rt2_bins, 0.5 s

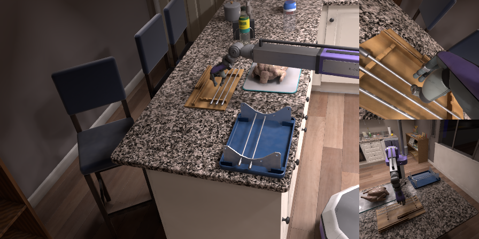R 906 138 62, 0 0 -100, 96 29 0, 14, tips 15 33 122, 23 62 123, 6 62 123, -9 31 78, -18 32 70. Base. Camera -77 1456 1072, 57 -57 -59, -77 -62 -16

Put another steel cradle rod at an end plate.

0 128 128 110 128 128 128 217 128 128 128 128 128 128 128 128 128 128 128 128 128 128 128 128 128 128
